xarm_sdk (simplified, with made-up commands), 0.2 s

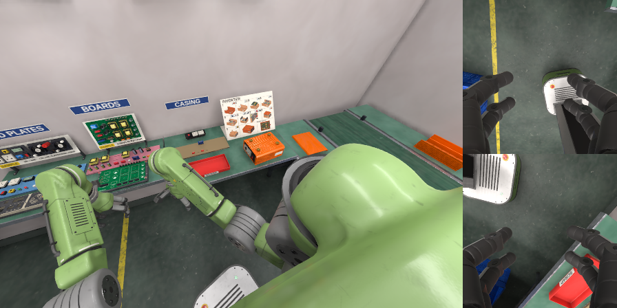R 452 -71 1023, 0 0 -100, 96 28 0, 66, tips 18 -41 147, 18 41 147, -18 41 147, -18 -41 146. L 554 177 1023, 0 0 -100, -20 -98 0, 65, tips 18 41 146, 18 -40 147, -18 -41 147, -18 41 147. Base. Head -37 48. Camera 96 -46 1634, 53 -41 -74, -61 -79 0
right.set_servo_cartesian([451.7, -71.4, 1023.4, -179.9, 0.1, 106.2])
right.set_gripper_position(443)
right.move_thumb(18.4, -41.0, 146.5)
right.move_index(18.4, 40.7, 146.5)
right.move_middle(-18.4, 40.7, 146.5)
right.move_ring(-18.4, -40.7, 146.5)
left.set_servo_cartesian([554.4, 177.4, 1022.9, 179.8, -0.2, -11.8])
left.set_gripper_position(439)
left.move_thumb(18.4, 40.6, 146.3)
left.move_index(18.4, -40.5, 146.7)
left.move_middle(-18.4, -40.5, 146.7)
left.move_ring(-18.4, 40.5, 146.6)
base.move(0.0, 0.0, 0.0)
head.move(-37.4, 47.6)

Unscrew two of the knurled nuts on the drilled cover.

right.set_servo_cartesian([451.1, -70.1, 1023.8, -179.9, 0.1, 106.2])
right.set_gripper_position(445)
right.move_thumb(18.4, -40.3, 146.6)
right.move_index(18.4, 41.8, 146.6)
right.move_middle(-18.4, 41.8, 146.6)
right.move_ring(-18.4, -41.8, 146.6)
left.set_servo_cartesian([553.8, 178.7, 1023.0, 179.8, -0.2, -11.8])
left.set_gripper_position(443)
left.move_thumb(18.4, 41.5, 147.0)
left.move_ring(-18.4, 40.9, 146.6)
base.move(5.1, -10.7, -0.8)
